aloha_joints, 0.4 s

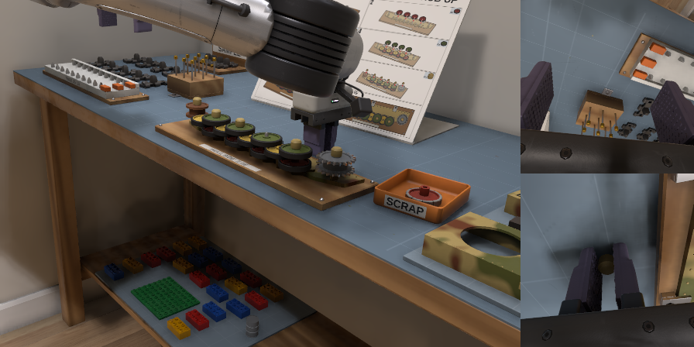R joints 58 63 -70 96 75 -83 -47, 503 -414 14, 0 -1 -100, -98 20 0, 15. L joints 88 21 -84 108 90 -96 87, 448 18 180, 0 0 -100, 0 100 0, 94. Torso joints 352. Base. Camera -296 -889 323, 74 56 -37, 61 -79 4
[1.537, 0.366, -1.465, 1.888, 1.570, -1.670, 1.520, 1.00, 1.012, 1.101, -1.219, 1.676, 1.305, -1.445, -0.821, 0.16, 0.352, 0.000, 0.000, 0.000]

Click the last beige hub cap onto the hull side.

[1.537, 0.367, -1.465, 1.889, 1.571, -1.670, 1.521, 1.00, 1.033, 1.210, -1.180, 1.882, 1.356, -1.516, -0.728, 0.09, 0.352, 0.000, 0.000, 0.000]
